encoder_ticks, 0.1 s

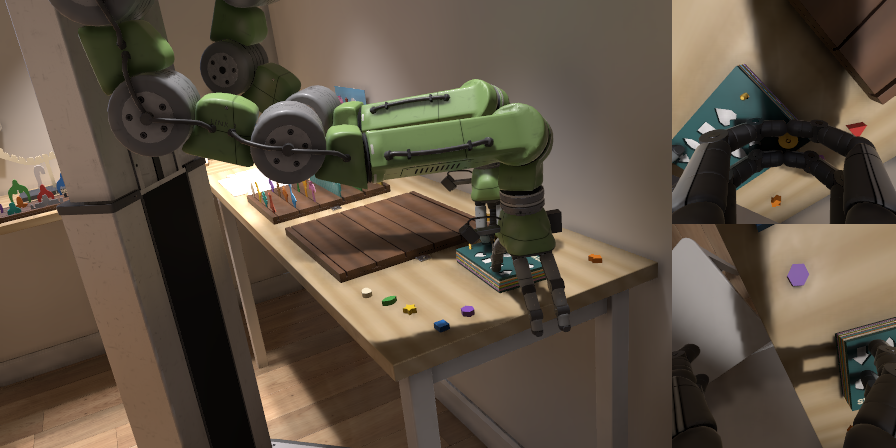R joints -23 8 47 33 150 106 57, 527 3 0, -1 5 -100, -37 93 5, 126, tips 19 -94 133, 18 94 134, -18 93 134, -18 -94 134. L joints 2 -25 65 54 35 -108 -64, 472 206 5, 8 -1 -100, 12 99 0, 0, tips 19 9 129, 18 -5 128, -18 -6 129, -18 6 129. Torso joints 724. Base. Camera 593 -839 454, -36 87 -34, 93 33 -16
1791,2141,2581,2424,3750,3251,2697,126,19,-94,133,18,94,134,-18,93,134,-18,-94,134,2066,1769,2782,2659,2450,815,1321,0,19,9,129,18,-5,128,-18,-6,129,-18,6,129,724,0,0,2048

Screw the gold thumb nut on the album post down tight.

1774,2148,2567,2413,3721,3240,2717,126,19,-94,133,18,83,140,-18,89,138,-18,-94,133,2065,1773,2783,2655,2451,814,1326,7,19,16,130,18,-15,130,-18,-14,130,-18,14,130,723,0,0,2048
